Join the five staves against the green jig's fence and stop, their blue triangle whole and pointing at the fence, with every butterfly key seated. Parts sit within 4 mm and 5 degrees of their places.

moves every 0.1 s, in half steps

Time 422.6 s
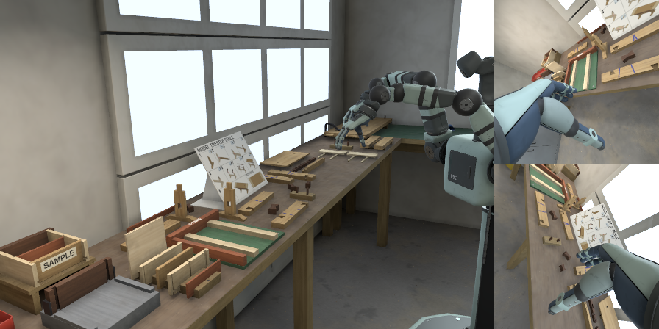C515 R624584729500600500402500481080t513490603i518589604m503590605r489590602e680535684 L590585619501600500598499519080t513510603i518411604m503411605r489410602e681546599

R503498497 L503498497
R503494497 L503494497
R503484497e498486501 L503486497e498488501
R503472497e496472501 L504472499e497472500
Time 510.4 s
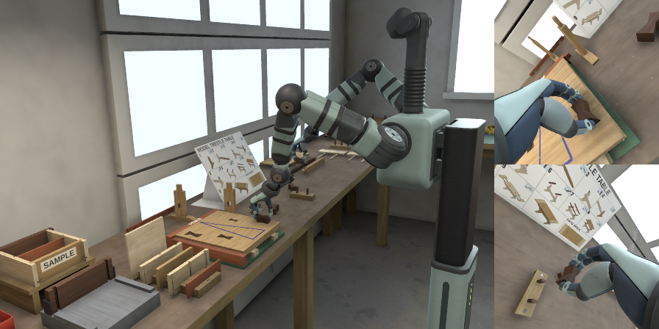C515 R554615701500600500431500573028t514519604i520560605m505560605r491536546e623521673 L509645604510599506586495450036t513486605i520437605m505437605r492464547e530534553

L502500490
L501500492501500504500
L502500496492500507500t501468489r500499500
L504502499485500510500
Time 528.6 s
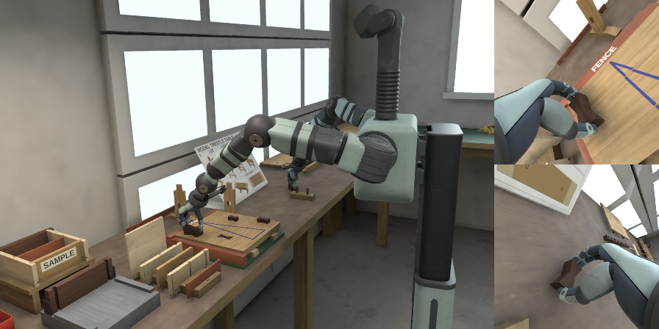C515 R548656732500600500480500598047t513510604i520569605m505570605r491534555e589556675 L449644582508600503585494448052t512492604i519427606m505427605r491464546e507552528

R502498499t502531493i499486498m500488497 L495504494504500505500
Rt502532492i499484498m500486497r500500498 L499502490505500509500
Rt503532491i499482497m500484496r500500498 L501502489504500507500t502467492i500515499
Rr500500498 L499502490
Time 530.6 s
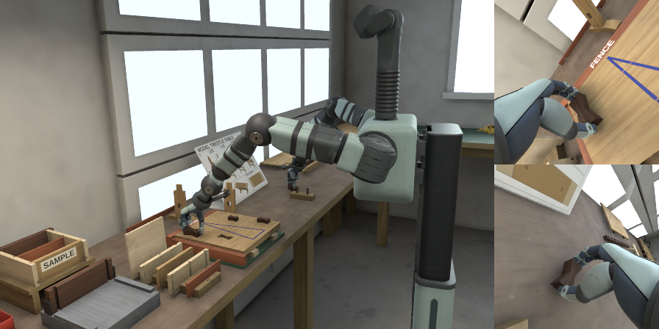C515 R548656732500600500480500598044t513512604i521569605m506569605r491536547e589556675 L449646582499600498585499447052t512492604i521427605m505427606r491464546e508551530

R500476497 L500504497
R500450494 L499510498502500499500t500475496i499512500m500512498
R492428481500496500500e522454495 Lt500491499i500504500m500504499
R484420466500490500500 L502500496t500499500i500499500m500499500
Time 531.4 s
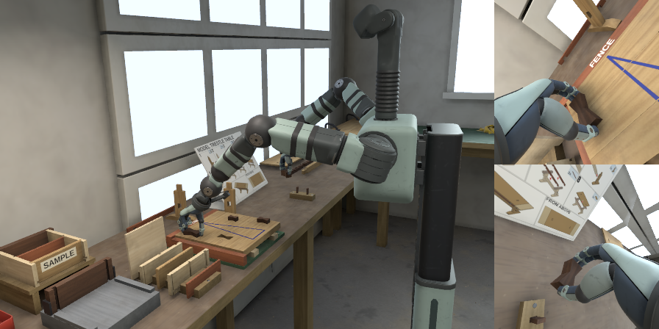C515 R539632714500600500460500592044t513512604i521569605m506569605r491536547e596538671 L448647582500600498585499447057t513495604i521425605m505425605r491464546e508552530

R453470409500468500500t504532490r500500499 L503474497503500500500t500505500i500495500m500495500r500501503
R453472409500468500500 L503450497r500501504
R452470407500470500500 L502424499503500500500t500502500i499498500m500498500r500500505
R454470413500472500500e482480482 L503408497t500499500i499501500m500501500r501501505
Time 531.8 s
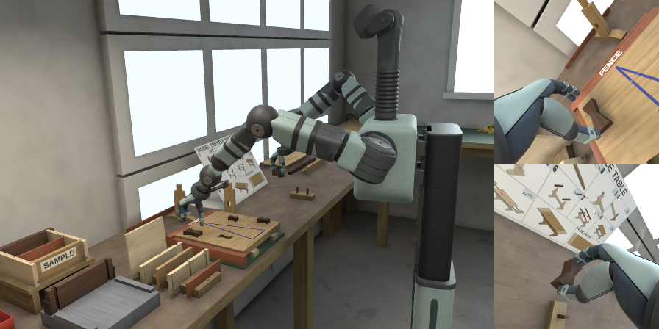C515 R528626695500600500440500580044t513513604i521569605m506569605r491536546e594531666 L448635582500600500585500447065t513499604i520421605m506421605r491465551e510545528

R464476428500476500500e484488485 L503398497i500502500m500502500r501501504
R474484446500482500500 L503398497i500503500m500502500r500501503
R485490471498490501500 L503414497
L503436497m500501500r500500501
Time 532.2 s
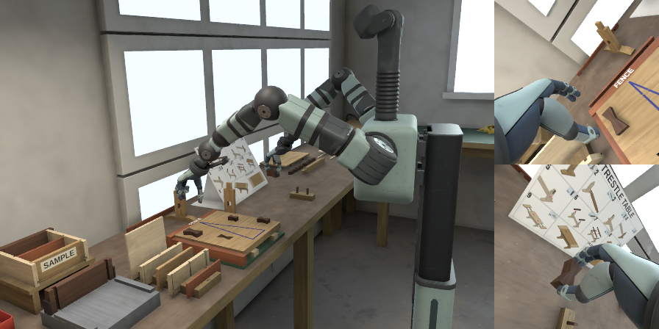C515 R523624686500600500432500573044t513513604i521569605m506569605r491536546e592528664 L448616582500600500585500448062t513498604i520424605m505423605r491466555e515533525

R502498499 L502468499r500500501
R502500499500500500500
L500500497
hold
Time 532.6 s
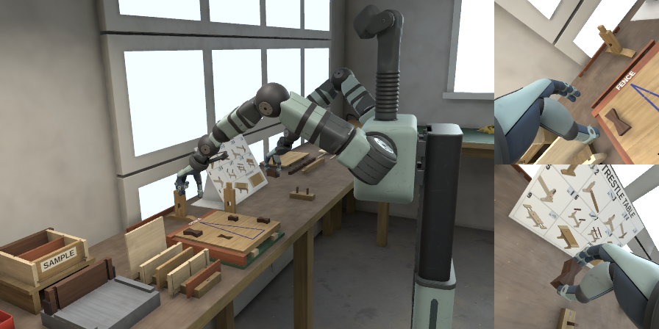C515 R523624686500600500432500573044t513513604i521569605m506569605r491536546e592528664 L448613582500600500585500447062t513498604i520424605m505424605r491466555e516531525

R503496497
B500506503
B499516508
B498527513
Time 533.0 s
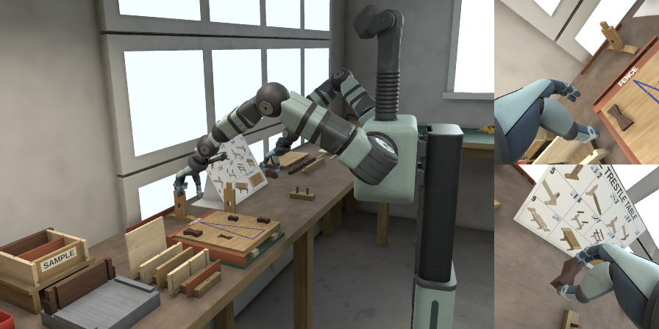C515 R521624682499600499431500572044t513513604i521569605m506569605r491536546e590528661 L447613577500600499586500449062t513498604i520424605m505424605r491466555e515531521

B497537518
B496547523
B495555527
B494560530
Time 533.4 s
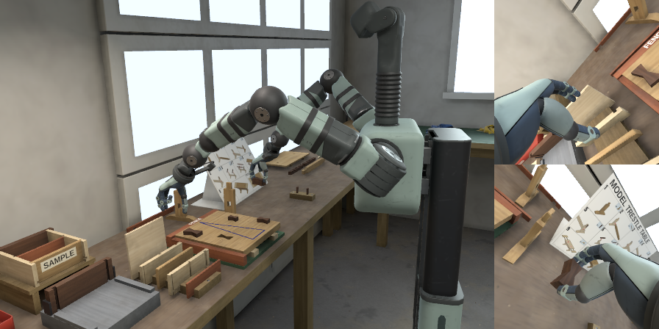C515 R505624653500600500426500567044t513513604i521569605m506569605r491536546e578528640 L439614543500600500589500455062t513498604i520424605m505424605r491466555e512531496

B493564532
B493566533
B494566533
B494565532
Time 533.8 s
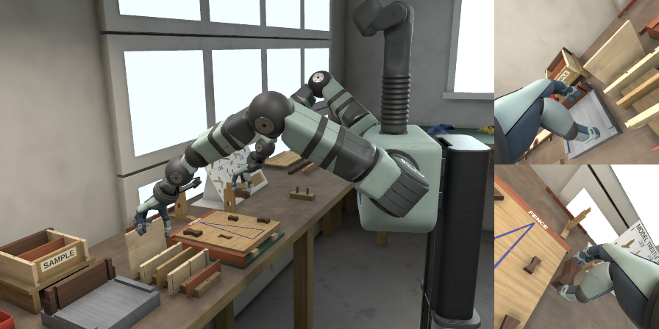C515 R489624615500600500419500559044t513513604i521569605m506569605r491536546e562528609 L434613498500600500593500464062t513498604i520424605m505424605r491466555e511531459

B494560530
B495555528
R504498502500500500500 B496547524
B496539519
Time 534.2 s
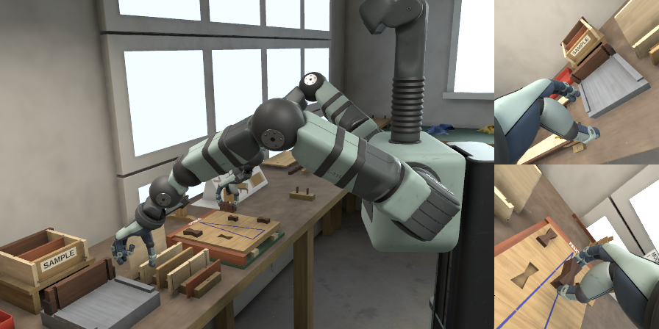C515 R478623582500600500415500553044t513513604i521569605m506569605r491536546e551528582 L433614462500600500596500472062t513498604i520424605m505424605r491466555e513531428

R502502506 B497530514
B499519509
hold
hold
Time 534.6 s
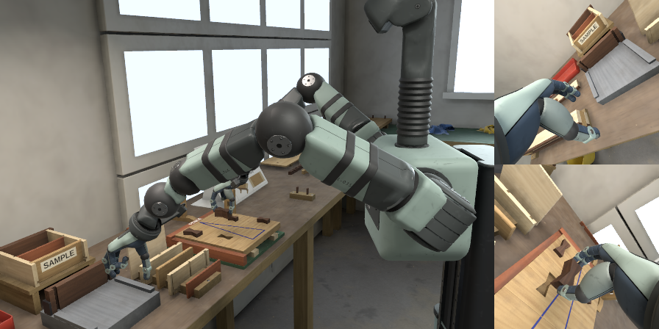C515 R476623572500600500414500551044t513513604i521569605m506569605r491536546e548528571 L433614451500600500596500474062t513498604i520424605m505424605r491466555e514531417

hold
hold
hold
hold
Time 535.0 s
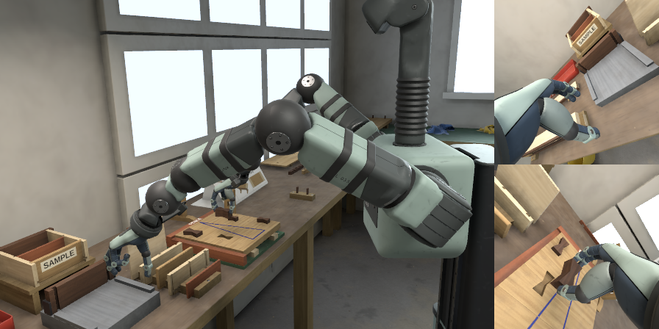C515 R476624574500600500414500551044t513513604i521569605m506569605r491536546e548528572 L433613453500600500596500474062t513498604i520424605m505424605r491466555e514531417

hold
hold
hold
hold
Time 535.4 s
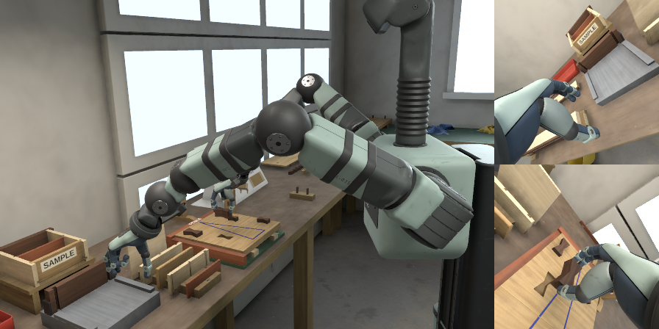C515 R476624574500600500414500551044t513513604i521569605m506569605r491536546e548528572 L433613453500600500596500474062t513498604i520424605m505424605r491466555e514531417

R504522502500500497500
R507546502503502495500
R507556502503502495500
R504552502503502495500
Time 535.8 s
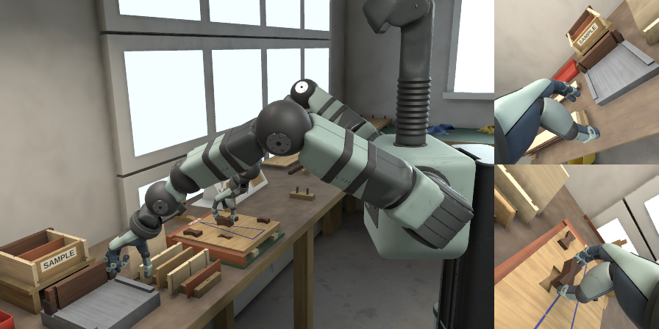C515 R477633575504600501414502552044t513513604i521569605m506569605r491536546e543532571 L433614453500600500596500474062t513498604i520424605m505424605r491466555e514531417

R505548503503502495500
R507542502502500493500
R503528500503500492500
R497516497505500490500
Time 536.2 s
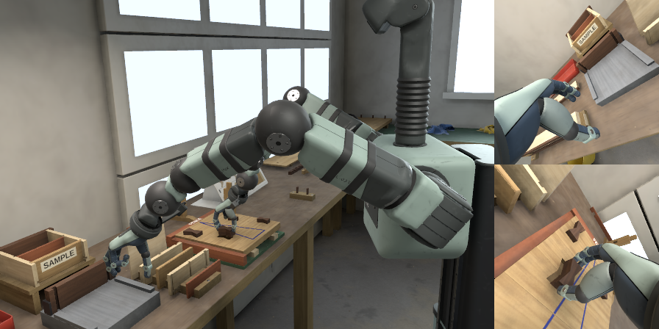C515 R477641576509599504415506552044t513513604i521569605m506569605r491536546e537537569 L433613453500600500596500474062t513498604i520424605m505424605r491466555e514531417

R496508495
R496506495
R495504497
R495502497501500502500
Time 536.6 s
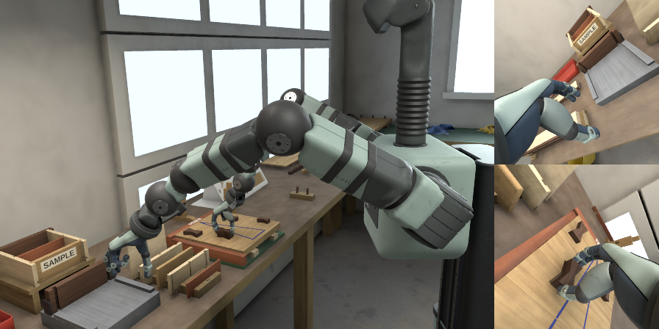C515 R475643575511599505415507552044t513512604i521569605m506569605r491536546e535538567 L433613453500600500596500474062t513498604i520424605m505424605r491466555e514531417

R498502494502500506500
R502502493506500510500
R503502492
R502500493501500504500
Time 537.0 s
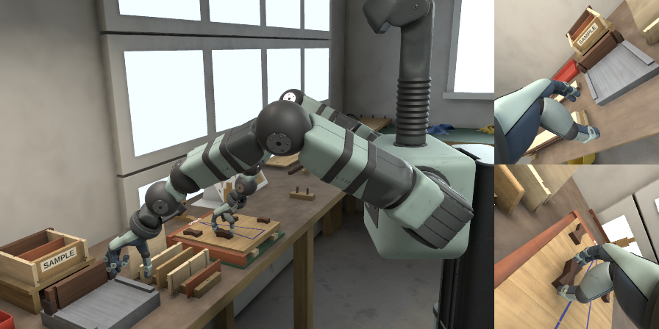C515 R475643574506599508415501553044t513512604i520569605m505569605r491536546e534539566 L433613453500600500596500474062t513498604i520424605m505424605r491466555e514531417

R502498496494500505500
R504498499487500509500
R504500502482500510500
R504502502485498510500
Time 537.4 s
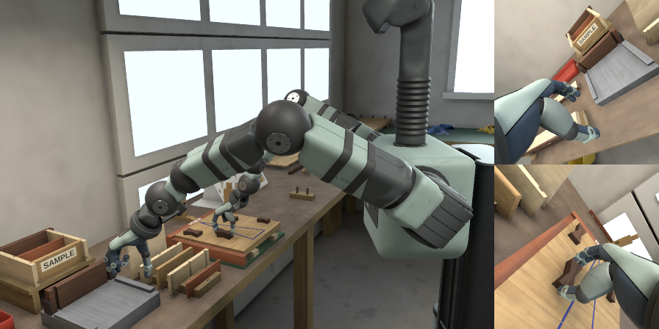C515 R475644575501600498415501553044t513512604i520569605m505569605r491536546e538539571 L433613453500600500596500474062t513498604i520424605m505424605r491466555e514531417

R503502500
R504502499502500499500
R503502497
hold
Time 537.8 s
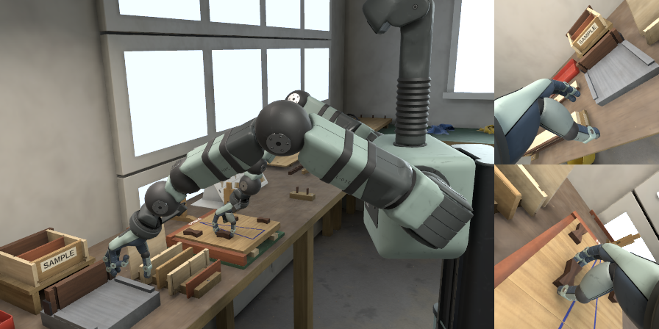C515 R476645575500600498415501552044t513513604i520569605m505569605r491536546e539540573 L433614453500600500596500474062t513498604i520424605m505424605r491466555e514531417

hold
hold
R503504500
R501508502502500499500t502524494i499487498m499488498
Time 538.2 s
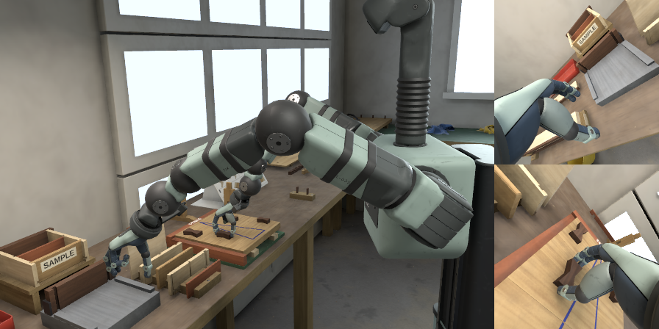C515 R476645575500600498415501552044t514512604i520569605m505569605r491536546e539541573 L433613453500600500596500474062t513498604i520424605m505424605r491466555e514531417

Rt500508499i500496500m500496500
Rt499500500i500501500m500501500
Rt499500500
R503498500t500501500i500501500m500501500
Rt501500500i500501500m500501500
